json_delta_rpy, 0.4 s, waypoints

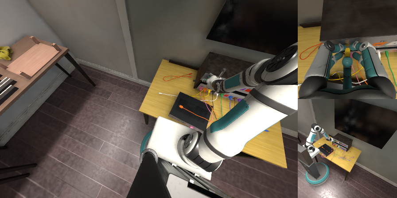R 633 -72 960, 73 5 -68, -57 -50 -65, 26, tips 0 -21 146, 21 -6 146, 14 17 143, 12 -17 93, -20 -7 145. Base. Camera -2 209 1637, 39 16 -91, 37 -93 0

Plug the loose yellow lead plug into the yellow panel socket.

{"arm": {"position": {"x": -10.6, "y": 0.0, "z": -5.3}, "rotation": {"roll": -4.5, "pitch": 0.5, "yaw": 1.5}, "thumb": {"thumb_x": 0.0, "thumb_y": -1.9, "thumb_z": 0.5}, "index": {"index_x": 1.1, "index_y": -0.7, "index_z": 0.2}, "middle": {"middle_x": -0.3, "middle_y": -0.3, "middle_z": 0.0}, "ring": {"ring_x": -0.1, "ring_y": 0.3, "ring_z": 0.5}, "little": {"little_x": 0.8, "little_y": 0.4, "little_z": -0.1}}, "base": {"forward": -0.2, "left": 0.0, "turn_left": 0.0}}
